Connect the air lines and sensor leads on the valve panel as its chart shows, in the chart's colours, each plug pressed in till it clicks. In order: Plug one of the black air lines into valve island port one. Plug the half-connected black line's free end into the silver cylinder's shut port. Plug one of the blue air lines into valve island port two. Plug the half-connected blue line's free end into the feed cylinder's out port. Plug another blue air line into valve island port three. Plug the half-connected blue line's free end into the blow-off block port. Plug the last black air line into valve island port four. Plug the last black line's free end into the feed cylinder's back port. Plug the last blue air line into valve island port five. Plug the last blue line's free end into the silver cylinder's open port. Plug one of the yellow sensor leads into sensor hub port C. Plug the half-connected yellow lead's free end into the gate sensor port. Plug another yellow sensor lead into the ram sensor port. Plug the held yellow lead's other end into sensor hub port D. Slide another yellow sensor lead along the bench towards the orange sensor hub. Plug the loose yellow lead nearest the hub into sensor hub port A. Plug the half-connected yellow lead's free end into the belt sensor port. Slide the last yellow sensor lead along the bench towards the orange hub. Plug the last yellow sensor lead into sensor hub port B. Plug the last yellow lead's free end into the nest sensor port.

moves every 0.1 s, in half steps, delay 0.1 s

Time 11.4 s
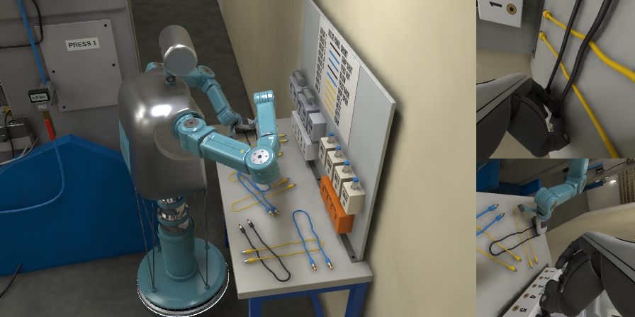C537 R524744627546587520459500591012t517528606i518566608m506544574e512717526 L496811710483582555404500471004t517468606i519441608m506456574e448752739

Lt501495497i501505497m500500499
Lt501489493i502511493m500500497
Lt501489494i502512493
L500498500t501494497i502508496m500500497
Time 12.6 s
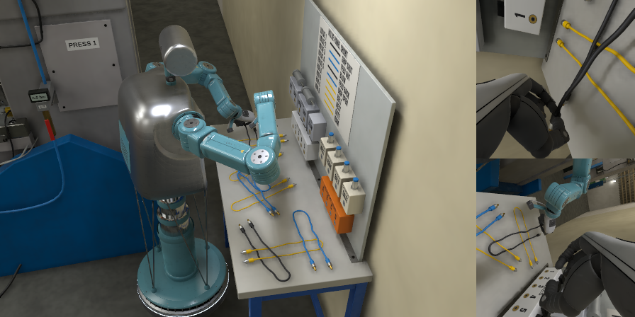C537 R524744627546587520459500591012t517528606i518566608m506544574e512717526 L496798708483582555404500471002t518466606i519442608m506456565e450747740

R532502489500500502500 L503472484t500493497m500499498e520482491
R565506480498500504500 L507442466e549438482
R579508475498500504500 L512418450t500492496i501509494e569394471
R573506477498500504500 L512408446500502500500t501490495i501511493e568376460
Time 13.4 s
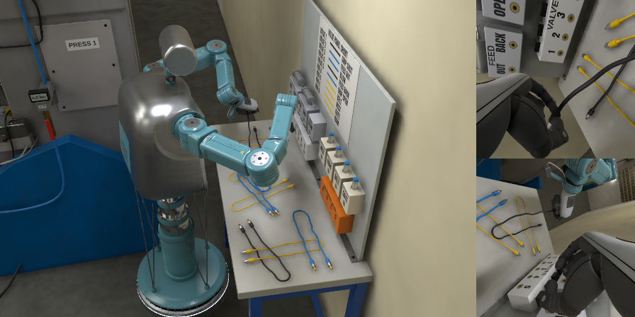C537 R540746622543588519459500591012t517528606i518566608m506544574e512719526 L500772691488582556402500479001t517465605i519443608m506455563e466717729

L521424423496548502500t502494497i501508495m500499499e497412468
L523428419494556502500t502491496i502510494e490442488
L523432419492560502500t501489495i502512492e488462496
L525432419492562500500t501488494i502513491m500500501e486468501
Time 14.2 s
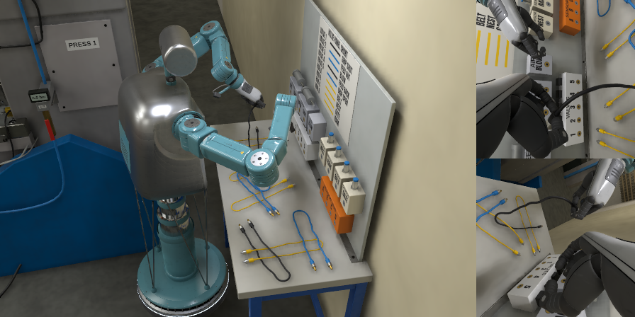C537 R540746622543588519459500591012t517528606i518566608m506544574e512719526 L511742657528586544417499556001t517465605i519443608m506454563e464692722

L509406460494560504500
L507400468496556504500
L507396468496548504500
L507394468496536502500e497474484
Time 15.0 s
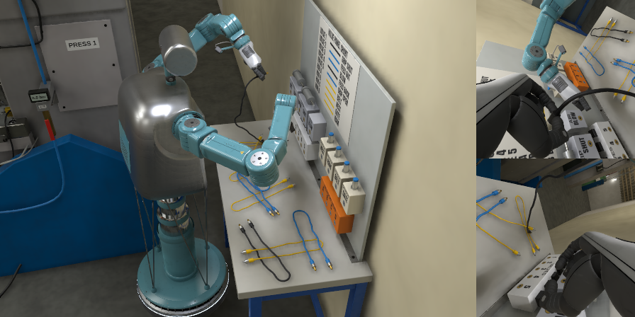C537 R540746622543588519459500591012t517528606i518566608m506544574e512719526 L514700641543588519459500591001t517465605i518443608m506454563e461683718

L512400492
L519412521
L528444561e488488506
L533480589e489510540
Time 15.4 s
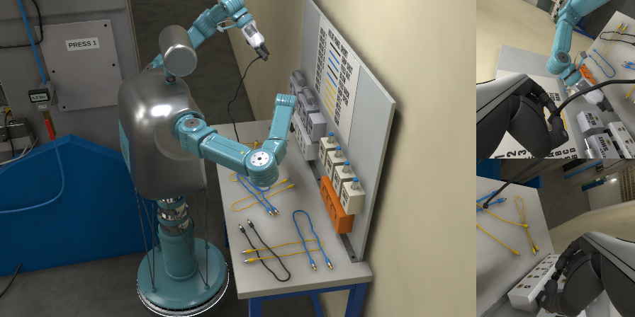C537 R540746621543588519459500591012t517528606i518566608m506544574e512719526 L517681641543588519459500591001t517465605i518443608m506454563e460675708

L530502595e490520552
L525506581
L514504547500500500500
Lt502486493i503515489
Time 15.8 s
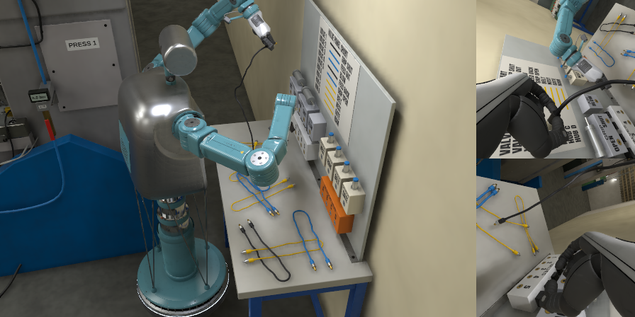C537 R540746622543588519459500591012t517528606i518566608m506544574e512718526 L523680659543588519459500591001t517465605i518443608m506454563e458678716

Lt502490496i503512492m500500499
L498500500t501494499i501508495
Li502508495
Lt501493498 B500500497
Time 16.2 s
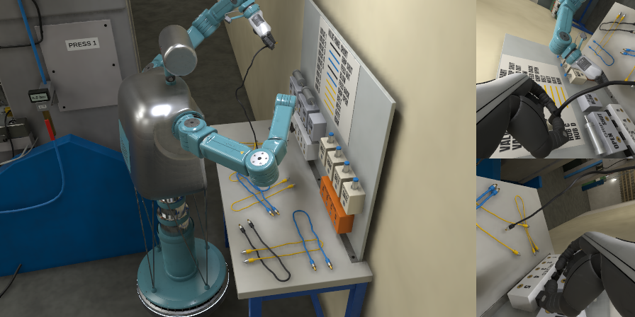C537 R540746622543588519459500591012t517528606i518566608m506544574e512718526 L523680660543588519459500591002t518466606i518443608m506454562e458678718

Lt501493497 B500503485
B501506468
B503509452
B503511442
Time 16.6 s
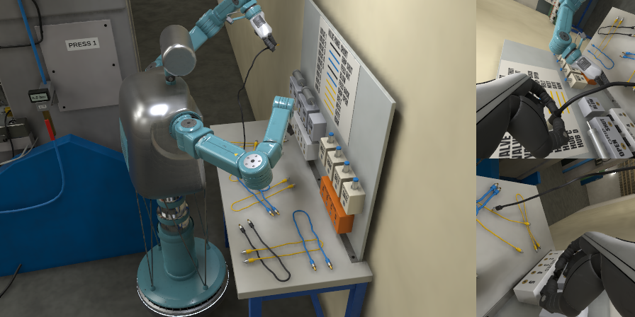C537 R539746615544588516466500594012t517528606i518566608m506544574e507718522 L525680655544588516465500594003t518466607i519443608m506454562e462678717

B503511440
B503510446
B503508458
B501504475
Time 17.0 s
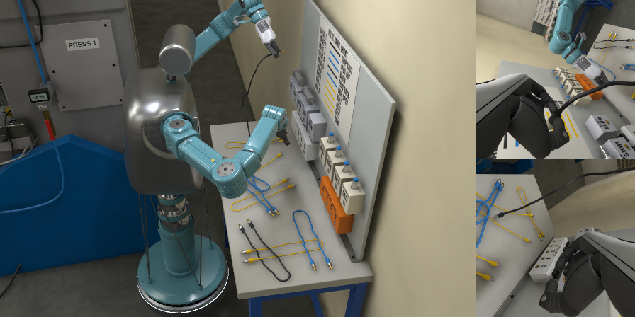C537 R536745599546588509482500598012t517528606i518566608m506544574e487718513 L528680640546588509482500598003t518466607i519443608m506454562e477678712

hold
hold
hold
hold
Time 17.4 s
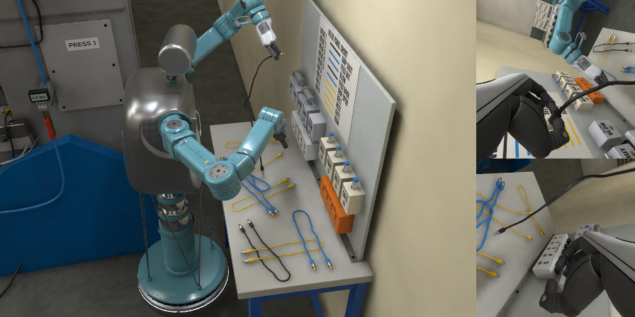C537 R535746596546588507485500599012t517528606i518566608m506544574e482718511 L528680638547588507484500599003t518466607i519443608m506454562e481678710

hold
hold
hold
R497498476 L525494477500500502500
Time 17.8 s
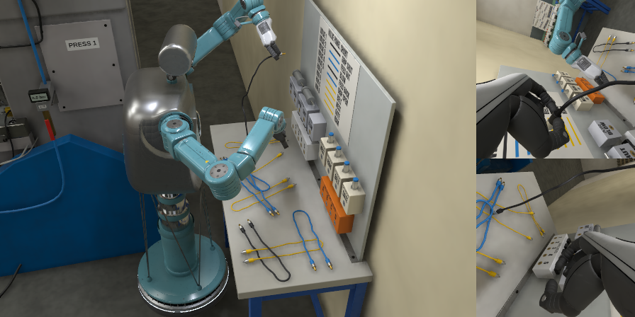C537 R535746596546588507485500599012t517528606i518566608m506544574e482718511 L528680638547588507484500599003t518466607i519443608m506454562e481678710

R494496448500500498500 L552492454500500504500
R493496422502500496500 L562506438500500504500t501491496i501509495m500500501
R491496412 L558526442500500504500t502489495i502511494e511504426
R491494422500500496500 L539548465t502487493i503512492e513516470
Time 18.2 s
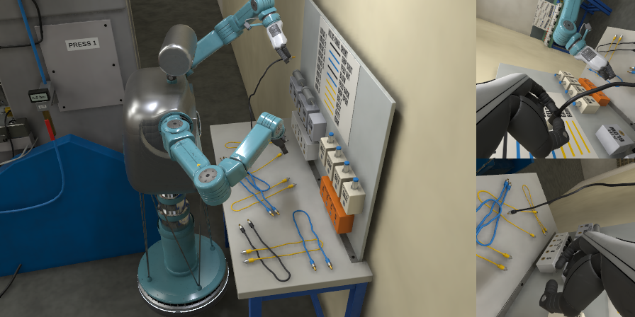C537 R534745584548587508485499599012t517528606i518566608m506544574e475719506 L538681628544590507484500599003t518466607i519443608m506454562e483678698

R492496438 L519564487t502486493i502514491e517528515
R495498464 L506574498t502484492i502515490e521538539
R499500486 L502576504t502485493e518538543
R500500498500500500500 L497576516t502485492e514540553
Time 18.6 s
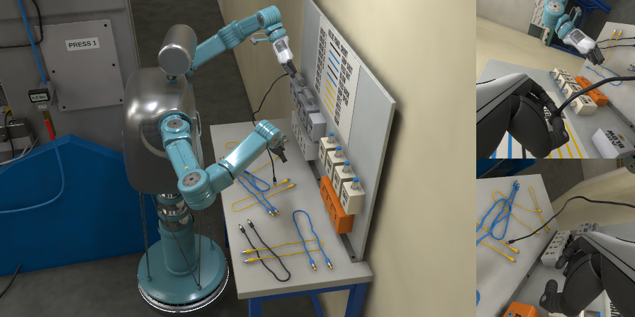C537 R532744574549587508484500599012t517528606i518566608m506544574e464719502 L542694625544590507484500599002t518466606i519443608m506454563e486683698

L495576534t502483491i503516489e510540562
L492574558
L491574578
L491574590i503517488
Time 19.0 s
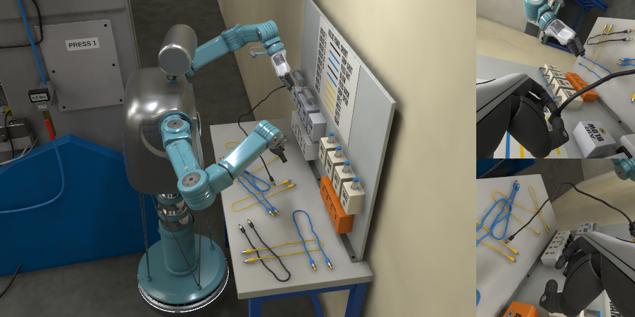C537 R532744573549587508484500599012t517528606i518566608m506544574e464719502 L541710634544590507484500599001t517465606i519443608m506454563e488691711

L489574592
L489574590e469546587
L489574588
L489572590
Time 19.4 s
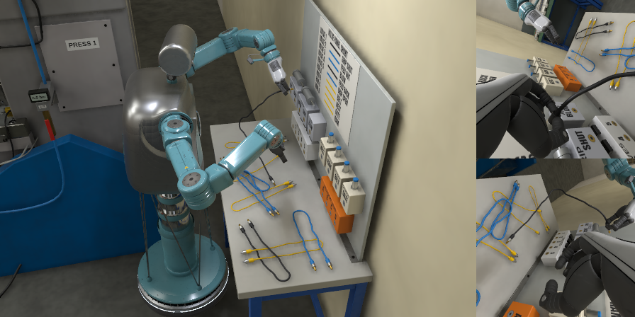C537 R532744574549587508484500599012t517528606i518566608m506544574e464719502 L539726653544589507484500599001t517465606i519443608m506454563e484702730

L489572590t502487494i502514491m500500499
L489572590t502490496i502511493
L489574590t502494498i501508495
L489574590
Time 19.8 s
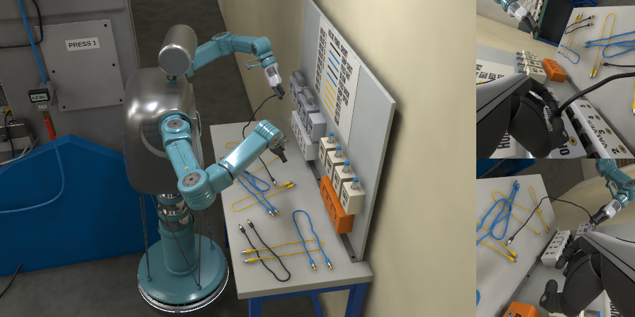C537 R532744574549587508484500599012t517528606i518566608m506544574e464719502 L536741671544590507484500599002t518466606i521443608m506454562e474713746

L489572588t501493497
L491564580e442528540
L491554568e451518530
L494532542
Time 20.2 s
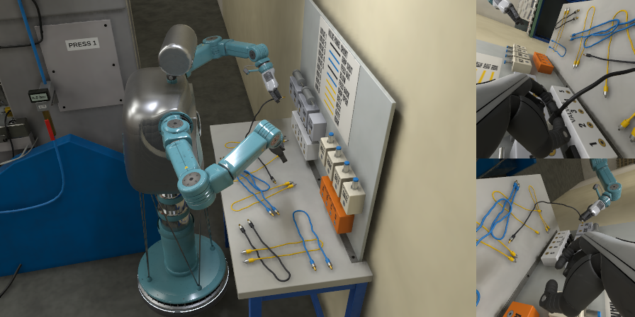C537 R532744574549587508484500599012t517528606i518566608m506544574e464719502 L534755689544590507484500599002t518466607i520443608m506454562e461722756

L497514516
hold
hold
R500500500
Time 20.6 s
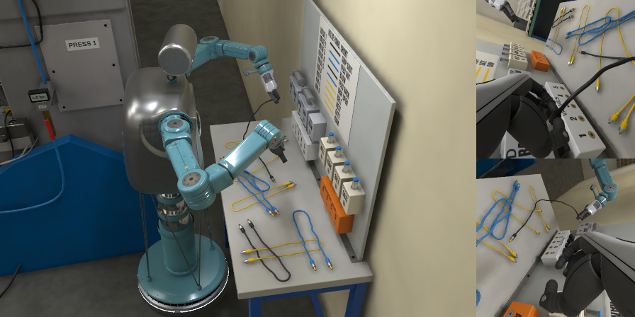C537 R532744574549587508484500599012t517528606i518566608m506544574e464719502 L534758692544590507484500599002t518466607i520443608m506454562e457723758

hold
hold
hold
R500504504
R497524526
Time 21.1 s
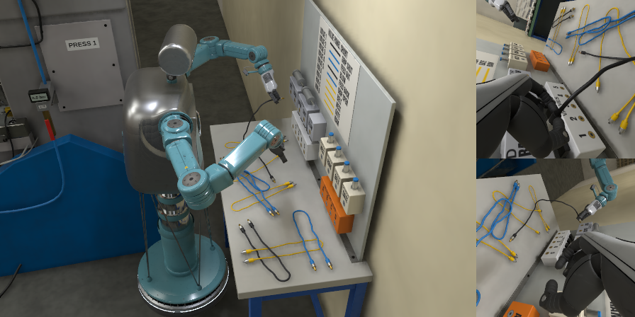C537 R532744574549587508484500599012t517528606i518566608m506544574e464719502 L534758692544590507484500599002t518466607i520443608m506454562e458723758

R494550550
R491568568
R491578578500504500500
R491584582498520498500
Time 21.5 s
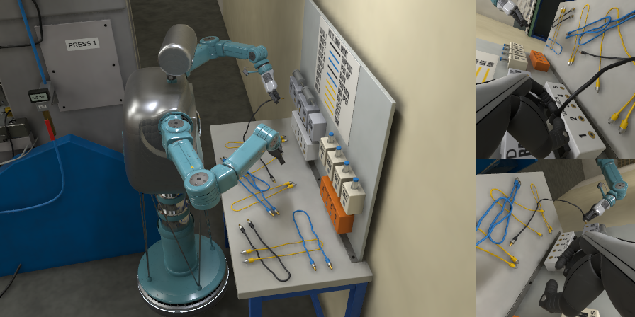C537 R531755584549587507485500599012t517528606i518566608m506544574e468720503 L534758692544590507484500599002t518466607i520443608m506454562e458723758

R489582582498534496500
R487566572500546494500
R490552556500556494500
R494544546500562494500e576542561
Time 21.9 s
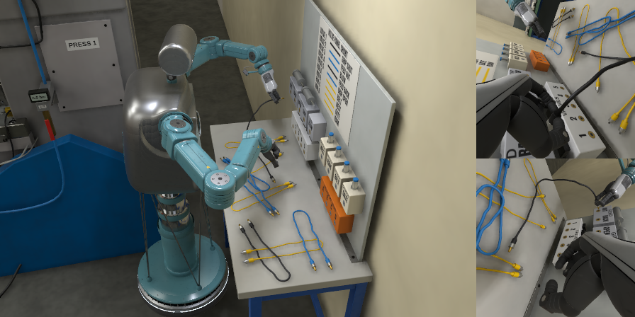C537 R529771599551586493511502599012t517528606i518566608m506544574e480726509 L534758692544590507484500599002t518466607i520443608m506454562e458723758

R498540546498566492500e589550585
R498540546498568492500e590560609
R498540546498568492500e581566627
R496544546496568494500e567568641
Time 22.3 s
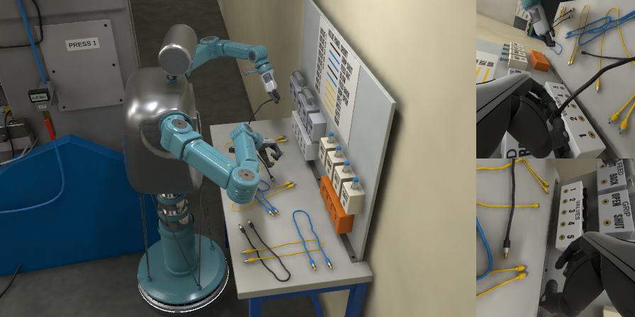C537 R528779608546584470554501584012t517528606i518566608m506544574e497736526 L534758692544590507484500599002t518466607i520443608m506454562e458723758

R496544546494568494500e549566646
R494546542494564494500e529558635
R492548542494556496500e533502625
R495556532494546498500e538452607
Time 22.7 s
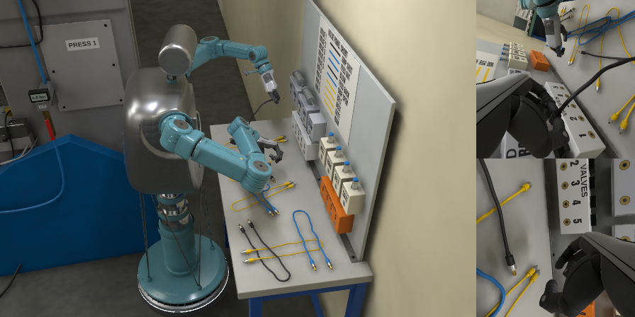C537 R527789616530581450586500551012t517528606i518566608m506544574e507749553 L534758692543590507484500599002t518466607i520443608m506454562e458723758

R501566516496528496500e521462571
R502566504498514498500e501504530
R498540500e496516508
hold
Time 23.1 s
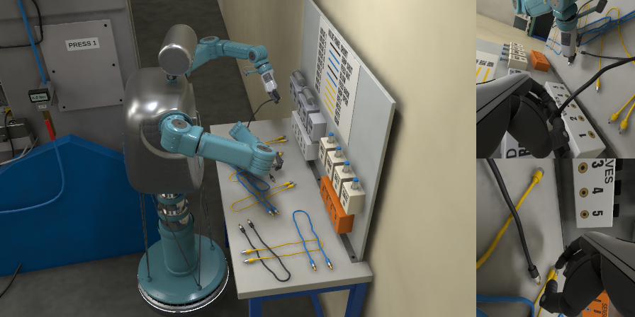C537 R526801619521579443594500535012t517528606i518566608m506544574e512745569 L534758692544590507484500599002t518466607i520443608m506454562e458723758

hold
R502500500
hold
R502514500
R502532502
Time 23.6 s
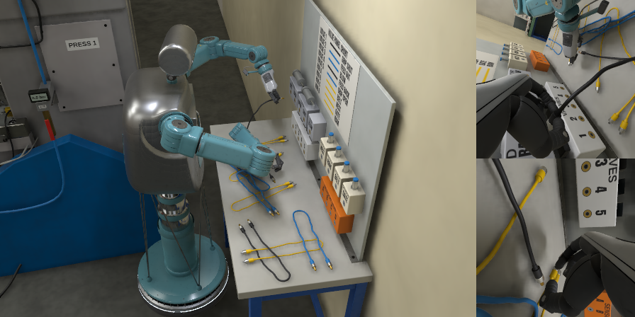C537 R526802619521580443594500535012t517528606i518566608m506544574e511746569 L534758692544590507484500599002t518466607i520443608m506454562e458723758

R502540502
R500536502502500500500
R500524500
hold
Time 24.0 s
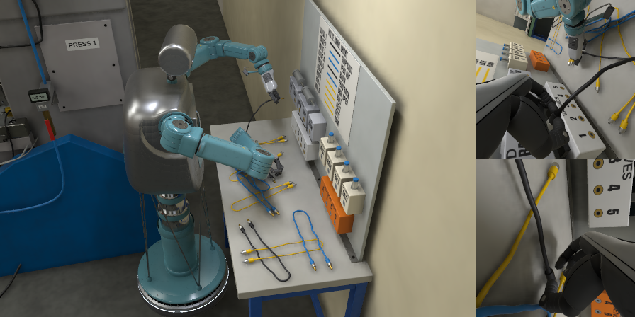C537 R527809620521580443594500535012t517528606i518566608m506544574e510749570 L534758692544590507484500599002t518466607i520443608m506454562e458723758

hold
Rt501501500i500499500
Rt500505500i500495500
Rt500505500
Ri500495500
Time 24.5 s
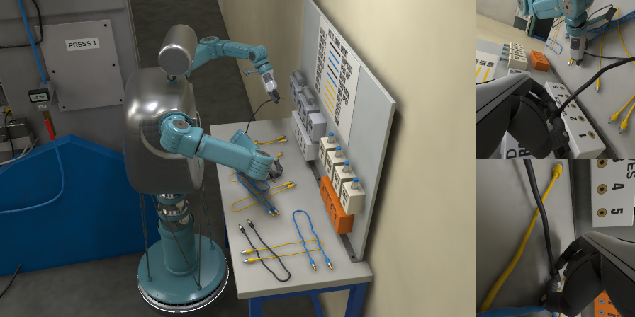C537 R527810620521580444594500535010t517529606i518565608m506544574e510750570 L534758692544590507484500599002t518466607i520443608m506454562e458723758

Ri500495500
Rt500501500i500495500
Ri500499500
Rt501503498i501496498m500500499
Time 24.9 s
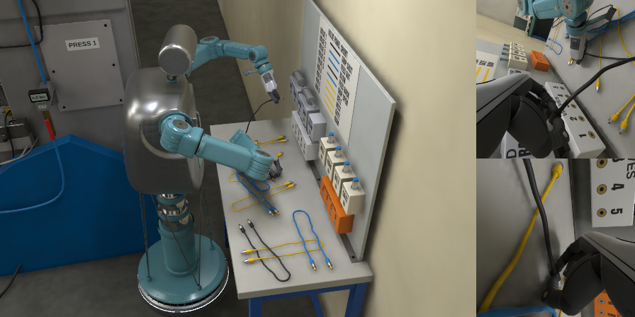C537 R527810620521580444594500535004t517533606i518559608m506544574e510750570 L534758692544590507484500599002t518466607i520443608m506454562e458723758

Rt501510494i502490493m500500497
Rt502514492i503486491
R500498502t501510495i502490494m500500497
R498480504t500505498i501494497m500500497
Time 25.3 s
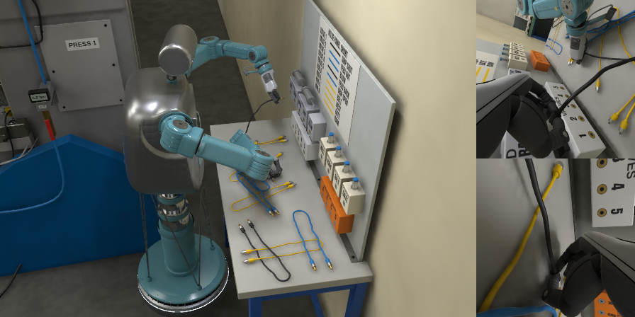C537 R527810620521580444594500535002t518534605i518558607m506544572e510750570 L534758692544590507484500599002t518466607i520443608m506454562e458723758

R498458508m500500497 Lt502492496m500500501
R498444508m500500497e512470506
R496442508t501507497i502491496m500500497e514460511
R498460506e510468510
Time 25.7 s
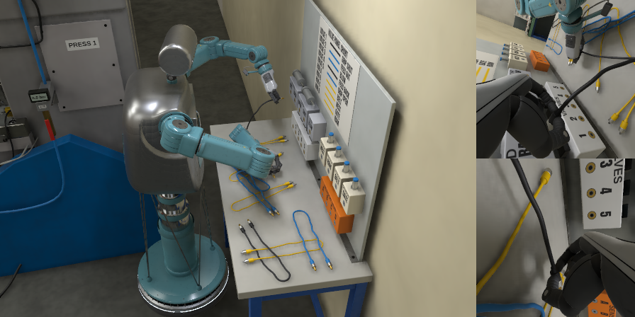C537 R526803621521580444594500535002t518534606i518558607m506544568e511747570 L534758692544590507484500599002t518466606i520443608m506454563e458724758

Rm500500497
R500498500
hold
Rm500501498
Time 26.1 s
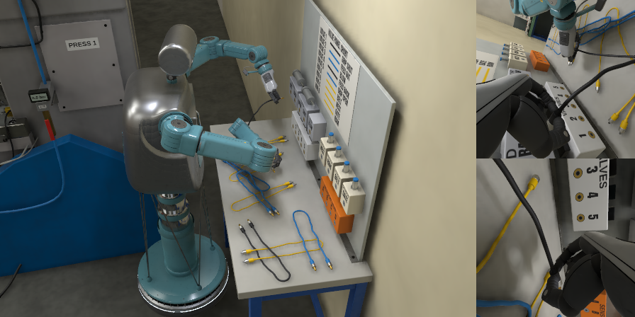C537 R526798622521580444594500535002t518534606i519558608m506544565e512743571 L534758692544590507484500599002t519466606i520443608m506454563e458723758

R500488500e504486502 L500512500
R500456500e512454506 L500546498500502498500
R500424500e518418509 L500580498
R502402500t501508496i501491495e516392509 L500602500500502496500
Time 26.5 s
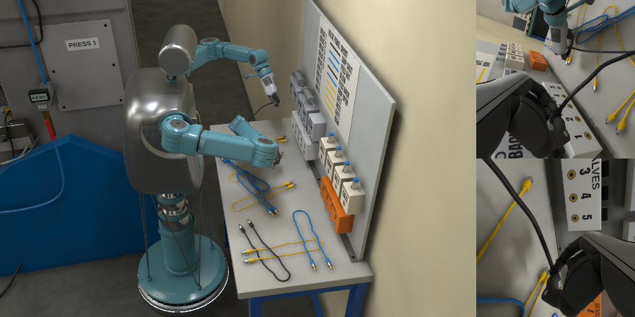C537 R526792622521580444594500535002t518534606i519558608m506545563e513739572 L534764692544590507485500599002t519466606i520443608m506454563e457725758

R502392500500498500500t501510495i502489494e508374504 L502610500500504494500
R500386502500492502500t501512494i502487493e498364494 L506608500t501490496i501509495
R498390502502480504500t501514493i501486491e485362475 L516592501500502496500t501488494i501511493
R500398500504462504500t502515492i500485490e476388443 L536564505t502486493i502513492
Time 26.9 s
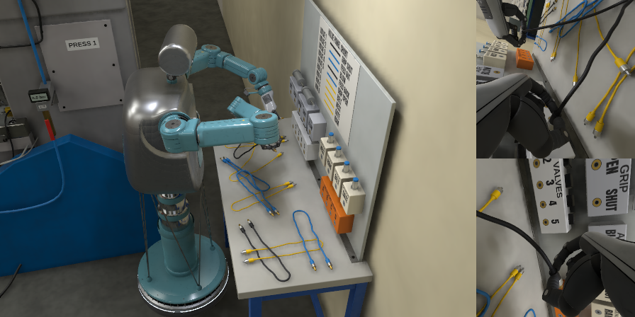C537 R526770622524580445592500540002t517534606i520557608m506545563e515714572 L535786692546588506487500599002t519466606i519443608m506454563e456734758

R500412500508448506500t503517490i502483488e471426417 L544534506t502485492i503514491
R500434504508442508500e478474403 L528514503
R504454512508440508500t503516491e481506407 Lt501487494i503512492
R507466522508438508500e481514421 Lt500492497i502509495m500500499
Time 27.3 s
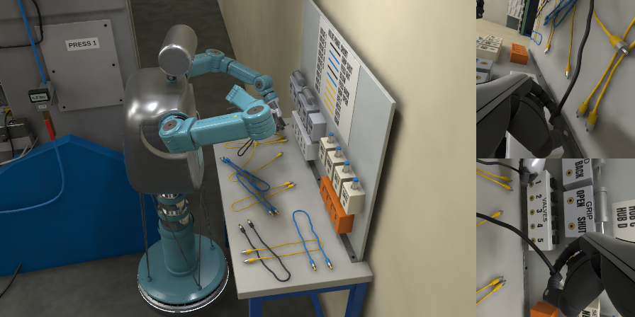C537 R526754623538584461571501570001t517535605i519557608m506545563e510698558 L542793693547588506487500599002t519466606i519443607m506454563e460738754

R511476534506436508500e484516439 Lt500493497i502508496
R514484549506436510500e491518462 L500500500
R518494559504438512500e500518488
R520500565504438512500e508518504 Le500498500
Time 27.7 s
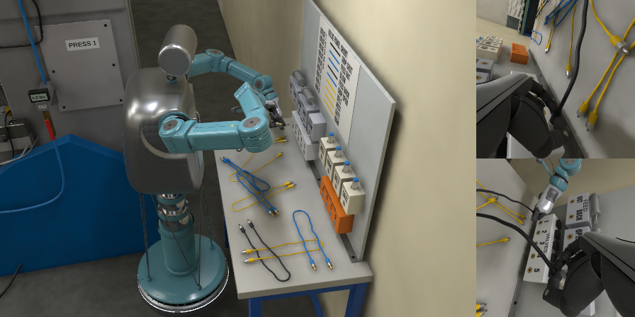C537 R529749632545588483533502594001t517535605i519557608m506545563e507700545 L541793693547588506487500599002t519466606i520443608m506454562e460738754

R519508569504438510500
R520528565504442510500
R516550553504454508500
R509570528504476504500
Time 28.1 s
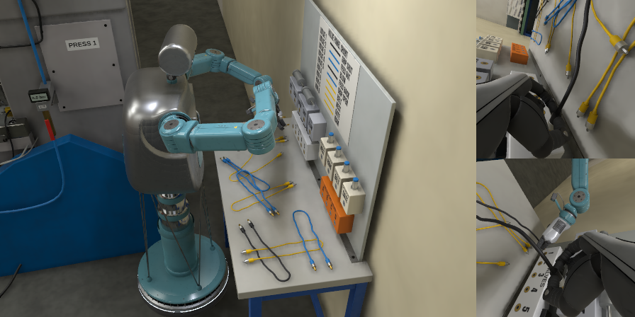C537 R532752646541591503491501600001t517535605i519557608m506545563e510705549 L541793693547588506487500599002t519466606i520443608m506454562e461738754

R502566508502492502500
R500540500t503515492i503484489
Rt503511495i502487492m500501499
Rt502507498i501491495
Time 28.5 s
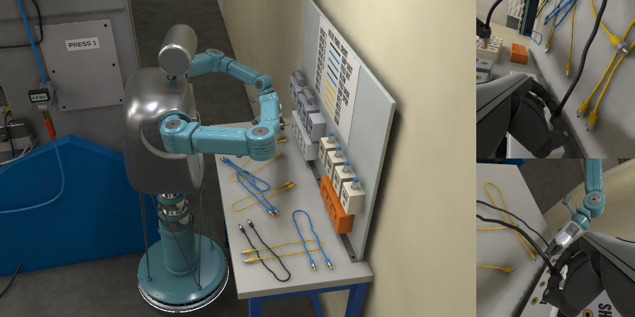C537 R533763648540592506485500599001t518535605i518557608m506545563e512713551 L541793693547588506487500599002t519466606i520443608m506454562e461738754

Rt502506498i502492495
Rt501507497
hold
hold
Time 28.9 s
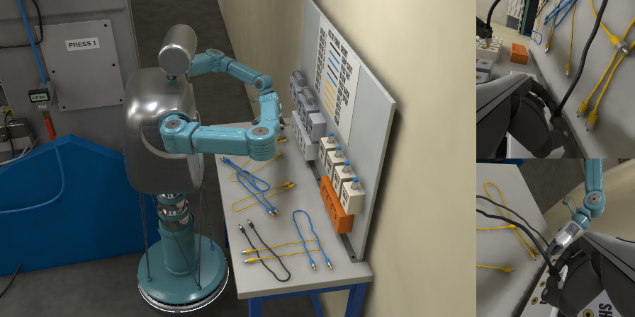C537 R533763648540592506485500599002t519534606i519557608m506546562e512713551 L541793693547588506487500599002t519466606i520443608m506454562e460738754

hold
hold
L510504496500504506500
L518506491500506510500
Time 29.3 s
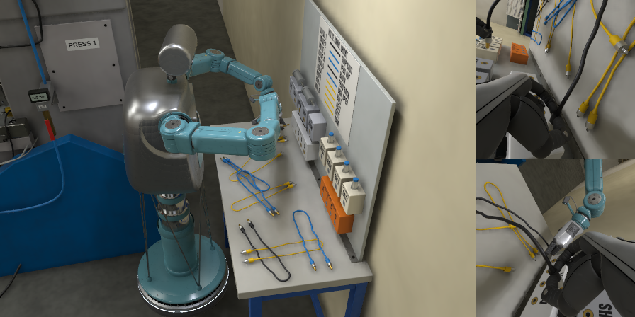C537 R533763648540592506485500599002t519534606i519557608m506546562e512713551 L542793693547588506487500599002t519466606i520443608m506454562e460738754

L520504491500504508500
L516500497
L514500503
L514500505
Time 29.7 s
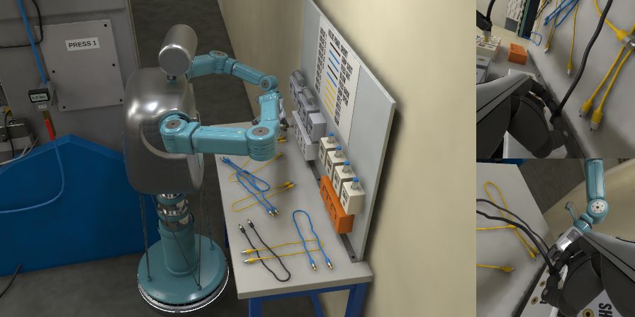C537 R533763648540592506485500599002t519534606i519557608m506546562e512713551 L545794692543590504490500599002t519466606i520443608m506454562e465739751

L510500502
hold
Lt500491496i501510494m500500501
Lt500489495i501512493
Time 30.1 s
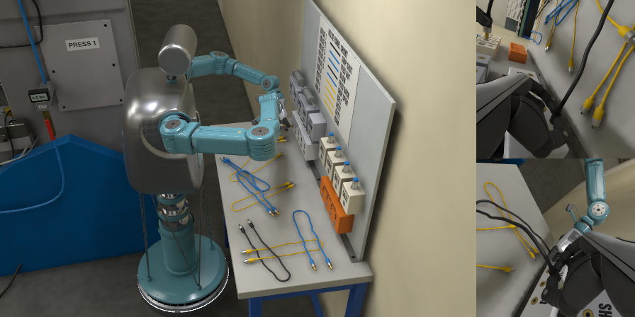C537 R533763648540591506485500599002t519534606i519557608m506546562e512713551 L546794692543590504490500599002t519466606i520443608m506454562e466739750

Lt500487493i501513491
Lt501484492i502515490
L504500500500502500500t501483491i500516489
L508500500
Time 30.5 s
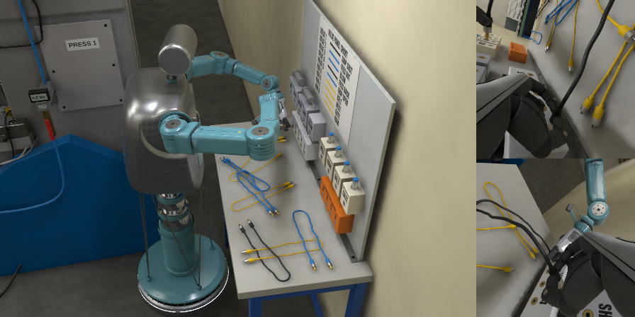C537 R533763648540591506485500599002t519534606i519557608m506546562e512713551 L546794692543590504490500600002t518466606i519443608m506454563e466739750

L518500507
L522500509i503516488
L528498511
L528496513
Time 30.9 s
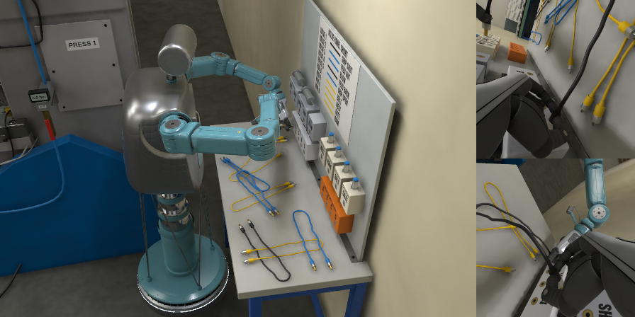C537 R533763648540591506485500599002t519534606i519557608m506546562e512713551 L548794692542590504491500600001t519465605i519443607m506454563e467739749

L521496515
L510494510t501484492i503517490
L498496502
L492496498
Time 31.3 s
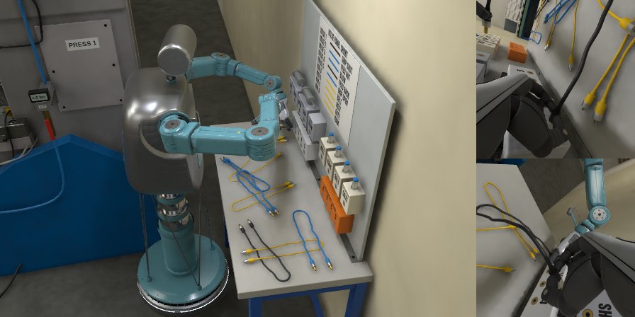C537 R533763648540591506485500599002t519534606i519557608m506546562e512713551 L549794692543590504491500600001t519464605i519442608m506454563e468740748

hold
hold
hold
R516482499500498492500 L498498500t501491496i502509495
R536466499503498486500e496478496 L496496500t500499500i500501500
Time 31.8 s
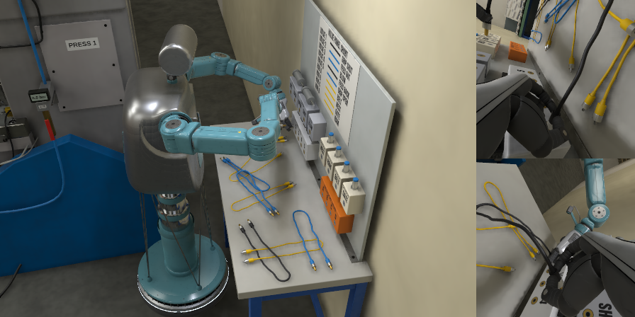C537 R533763648540592506485500599002t519534606i519557608m506546562e512713551 L549794692543590504491500600001t518465606i519442608m506454563e467740749

R550464500503498484500e498484500 L480474497t500501500i500499500
R554476502503498486500e500494502 L462448495t500501499i499499499
R552494504 L448426498t500502499i499498499
R548506506500500496500t500507497i501491494m500499501 L442418502500498498500t500507502i499492500m500501505e457454538
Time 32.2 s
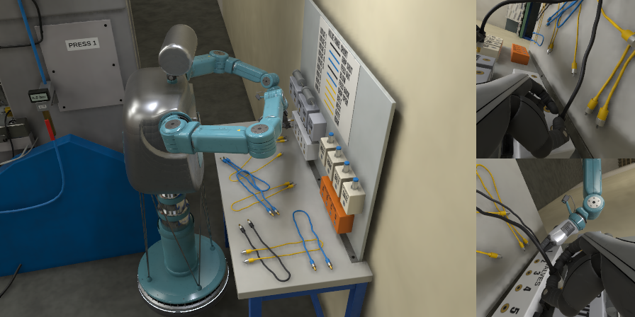C537 R541757648548588508483500599002t519534606i519557608m506546562e511711551 L546791692543590504491500600003t518466606i519441609m506454563e465737752

R530510505t500508497 L438414506500496496500i499493500m500502507
Rt500507497 L436412508500496496500t499504500m500502507
L436412510500496496500m500500506
L438412510500496496500m500500504
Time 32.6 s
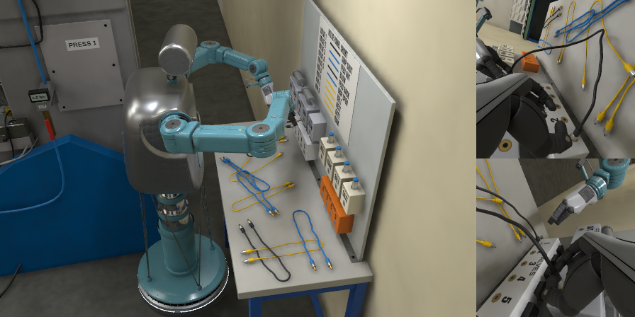C537 R549758649550586508483500599002t518534606i518557608m506545563e512712553 L532771693546589505488500599012t518472607i517434608m506457569e455728759

L438412510500496496500m500500503
L438414510500496498500
L444422508500498498500
L454436506500498498500
